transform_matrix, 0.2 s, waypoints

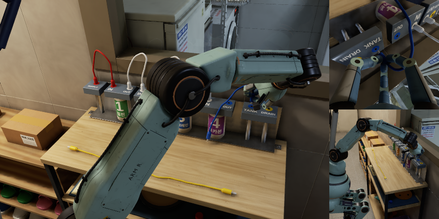R 577 -276 198, 54 42 -72, 51 52 69, 9, tips 0 -12 144, 12 7 146, -10 6 145. Base. Camera -277 -303 718, 76 31 -57, 34 -94 -5
matrix: -0.669 0.508 0.543 0.577 0.740 0.522 0.424 -0.276 -0.068 0.685 -0.725 0.198; gripper: 0.009; thumb: 0.000 -0.012 0.144; index: 0.012 0.007 0.146; middle: -0.010 0.006 0.145
base: 0.000 0.000 0.000

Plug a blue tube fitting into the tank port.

matrix: -0.670 0.523 0.527 0.579 0.738 0.543 0.400 -0.277 -0.077 0.657 -0.750 0.195; gripper: 0.017; thumb: 0.000 -0.008 0.142; index: -0.020 -0.003 0.123; middle: 0.021 -0.001 0.123
